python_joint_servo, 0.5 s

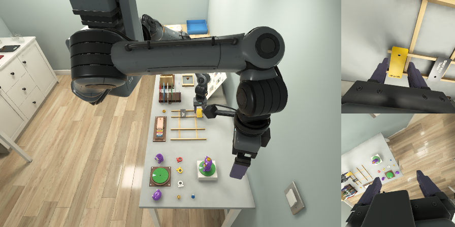R joints 142 31 -144 76 -83 45 116, 541 -374 659, 0 0 -100, 0 -100 0, 94. L joints 37 54 -86 82 -44 -22 -149, 340 372 43, 0 0 -100, -97 -25 0, 50. Torso joints 741. Base. Camera 468 -675 1109, -23 66 -72, 96 28 -5
right.servo_j([2.478, 0.549, -2.506, 1.326, -1.455, 0.793, 2.028])
right.gripper.move(0.094)
left.servo_j([0.640, 0.946, -1.504, 1.424, -0.762, -0.384, -2.593])
left.gripper.move(0.050)
torso.move(0.741)
base.move(0.000, 0.000, 0.000)

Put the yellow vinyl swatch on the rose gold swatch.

left.servo_j([0.628, 0.913, -1.511, 1.369, -0.735, -0.372, -2.612])
